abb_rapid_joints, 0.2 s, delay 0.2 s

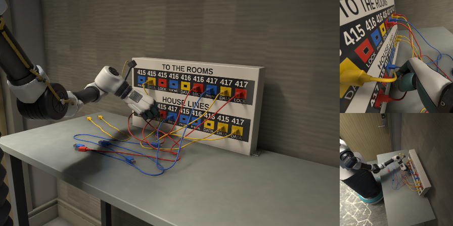R joints 28 5 63 -47 -80 141, 562 -423 938, 60 -33 -73, -54 -84 -7, 0, tips 15 41 124, 17 55 127, 6 43 70, -10 41 62, -21 40 56. Torso joints 438. Base. Camera -436 -649 1219, 95 16 -26, 18 -98 3
MoveAbsJ [28.1,4.9,62.8,-46.6,-79.9,141.5], vmax, fine, tool0;
g_MoveTo 0.0;
Set_thumb [14.5,40.8,123.7];
Set_index [16.7,55.0,126.6];
Set_middle [6.1,43.4,69.7];
Set_ring [-9.8,41.2,62.2];
Set_little [-21.0,39.7,55.9];
Set_torso [438.5];
Set_base [0.0,0.0,0.0];

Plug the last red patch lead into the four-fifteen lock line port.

MoveAbsJ [27.7,5.0,65.7,-46.1,-81.6,139.6], vmax, fine, tool0;
g_MoveTo 13.0;
Set_thumb [15.4,26.0,124.0];
Set_index [14.8,68.8,125.1];
Set_middle [6.1,43.4,73.7];
Set_ring [-9.8,41.2,64.2];
Set_little [-21.0,39.7,57.9];
Set_base [-0.2,0.1,0.0];
